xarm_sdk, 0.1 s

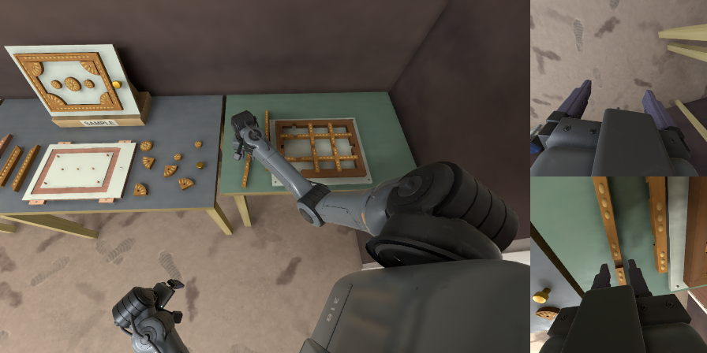R 509 -415 869, 0 -1 -100, -90 -44 0, 35. L 431 169 827, 0 0 -100, 0 -100 0, 94. Base. Head -58 64. Camera 193 -52 1637, 24 -37 -90, -84 -54 0
right.set_servo_cartesian([509.3, -414.7, 868.9, 180.0, -0.3, -63.6])
right.set_gripper_position(315)
left.set_servo_cartesian([431.4, 168.5, 826.7, -180.0, 0.0, 0.0])
left.set_gripper_position(850)
base.move(0.0, 0.0, 0.0)
head.move(-57.6, 63.9)

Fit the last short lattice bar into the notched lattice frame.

right.set_servo_cartesian([509.6, -414.4, 867.8, 180.0, -0.1, -63.6])
left.set_servo_cartesian([431.2, 168.4, 826.9, -180.0, 0.0, 0.0])
base.move(0.0, 0.1, 0.0)
